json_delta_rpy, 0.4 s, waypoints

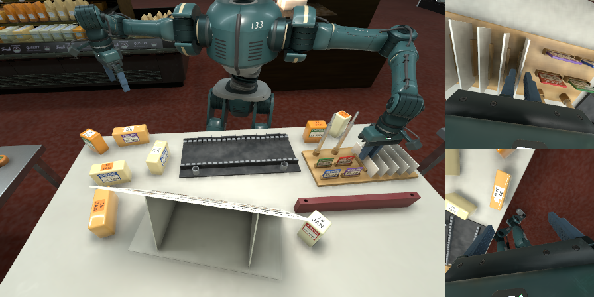R 300 -422 233, 0 1 -100, -56 -83 -1, 110. L 340 500 60, 0 0 -100, 29 -96 0, 18. Base. Camera 894 108 595, -67 -15 -73, -20 98 -2

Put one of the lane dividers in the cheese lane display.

{"left": {"position": {"x": 0.5, "y": -0.1, "z": -10.6}, "rotation": {"roll": 0.0, "pitch": -0.1, "yaw": 0.0}}, "base": {"forward": -0.2, "left": -0.2, "turn_left": 0.0}}
